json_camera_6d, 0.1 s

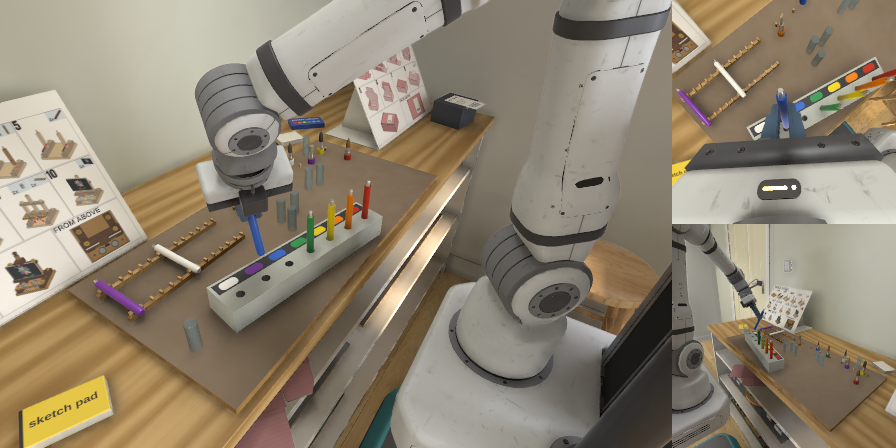R -129 -20 585, -15 41 90, 92 -27 27, 11. Base. Camera 502, 5 -80 -59
{"arm": {"position": [-0.129, -0.020, 0.585], "rotation": [-0.354, -0.873, 0.336, 0.924, -0.269, 0.273], "gripper": 0.011}, "base": [0.000, 0.000, 0.000]}

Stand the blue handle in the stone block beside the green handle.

{"arm": {"position": [-0.103, -0.013, 0.572], "rotation": [-0.239, -0.945, 0.226, 0.955, -0.186, 0.230], "gripper": 0.008}, "base": [0.000, 0.000, 0.000]}
